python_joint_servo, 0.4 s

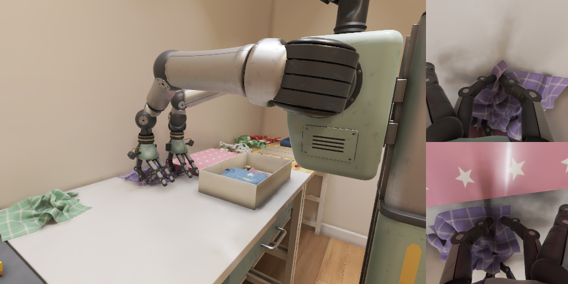R joints 100 6 -127 61 -63 25 -29, 653 -103 18, 1 -1 -100, -100 6 -1, 10, tips 0 -15 145, 23 102 130, 0 13 146, -23 103 129. L joints 97 -5 -130 46 -63 33 -26, 670 49 18, 0 0 -100, 99 14 0, 2, tips 0 12 144, 23 -103 129, 0 -8 146, -23 -103 129. Torso joints 649. Base. Camera -10 644 352, 53 -82 -19, -83 -55 5
right.servo_j([1.746, 0.107, -2.211, 1.062, -1.095, 0.431, -0.504])
right.gripper.move(0.010)
right.move_thumb(0.000, -0.015, 0.145)
right.move_index(0.023, 0.102, 0.130)
right.move_middle(0.000, 0.013, 0.146)
right.move_ring(-0.023, 0.103, 0.129)
left.servo_j([1.696, -0.086, -2.269, 0.799, -1.106, 0.572, -0.447])
left.gripper.move(0.002)
left.move_thumb(0.000, 0.012, 0.144)
left.move_index(0.023, -0.103, 0.129)
left.move_middle(0.000, -0.008, 0.146)
left.move_ring(-0.023, -0.103, 0.129)
torso.move(0.649)
base.move(0.000, 0.000, 0.000)

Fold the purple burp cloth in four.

right.servo_j([1.739, 0.103, -2.216, 1.052, -1.093, 0.435, -0.508])
right.gripper.move(0.000)
right.move_thumb(0.000, -0.008, 0.145)
right.move_index(0.023, 0.102, 0.129)
right.move_middle(0.000, 0.007, 0.147)
left.servo_j([1.682, -0.104, -2.289, 0.761, -1.103, 0.596, -0.459])
left.gripper.move(0.000)
left.move_thumb(0.000, 0.008, 0.145)
left.move_middle(0.000, -0.005, 0.147)
